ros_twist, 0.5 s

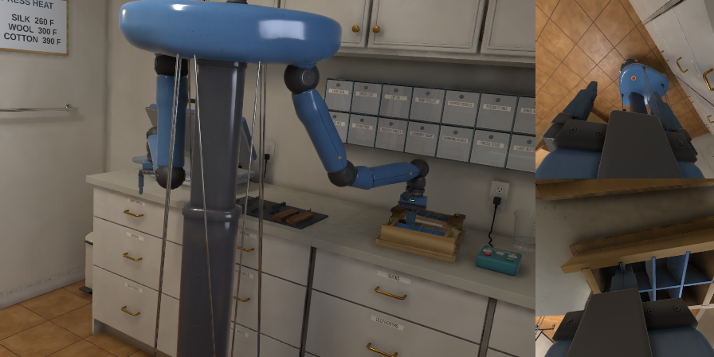R 325 -658 70, 0 0 -100, -30 -96 0, 3. L 300 343 92, 0 0 -100, 26 -97 0, 94. Base. Camera -1530 -348 591, 97 13 -21, 15 -99 9

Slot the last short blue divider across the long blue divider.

right_twist: {linear: {x: 0.000, y: 0.000, z: -0.001}, angular: {x: 0.00, y: 0.00, z: 0.00}}
right_gripper: {position: 0.043}
left_twist: {linear: {x: 0.000, y: 0.000, z: 0.000}, angular: {x: 0.00, y: 0.00, z: 0.00}}
left_gripper: {position: 0.094}
cmd_vel: {linear: {x: 0.000, y: 0.000}, angular: {z: 0.000}}
